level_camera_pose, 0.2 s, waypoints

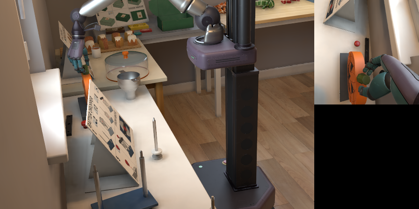R -393 684 1953, 13 94 33, -35 35 -87, 36, tips 15 21 125, 24 72 125, 7 72 126, -10 40 66, -21 39 60. Base. Camera 1668, -3 42 91, 100 8 0
R402671738513594533465535413036t500500500i500500500m500500500r500500500l500500500 B500500500

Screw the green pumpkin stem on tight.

R402671738493594534520535408036i501500500m500499500
